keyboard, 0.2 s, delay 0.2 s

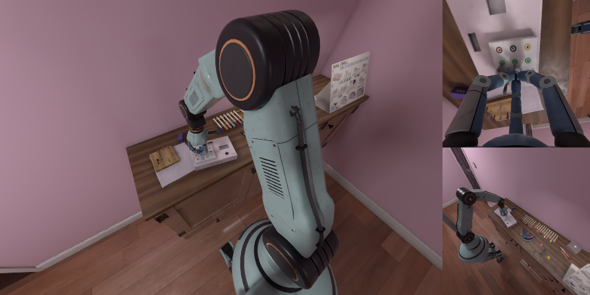R -98 564 426, 0 100 1, -30 1 -96, 6, tips 0 -12 146, 10 6 146, -9 5 146. Base. Head -31 52. Camera 645, 0 78 62, 100 0 0

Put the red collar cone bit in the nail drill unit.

> r2 z5 middle -1 1 0
